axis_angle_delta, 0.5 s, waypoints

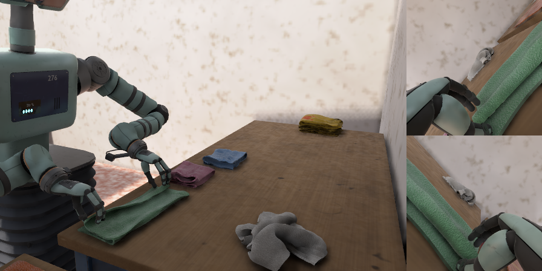R 384 -118 828, 42 2 -91, 91 2 42, 32, tips 13 17 105, 18 62 106, 3 61 105. L 404 137 828, 41 -6 -91, -90 13 -42, 32, tips 13 -17 105, 18 -61 105, 3 -62 106. Base. Camera 912 -646 1214, -41 88 -25, 91 42 1

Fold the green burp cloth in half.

right position: -4.4 0.3 0.4; rotation: -0.03 1.00 0.01 21.7; gripper: 3.2; thumb: 0.0 0.0 0.0; index: 0.0 0.0 0.0; middle: 0.0 0.0 0.0
left position: -4.4 0.3 0.4; rotation: 0.15 0.99 0.00 21.6; thumb: 0.0 -0.1 0.0; index: 0.0 0.0 0.1; middle: 0.0 0.0 0.0
base: 0.0 0.0 0.0
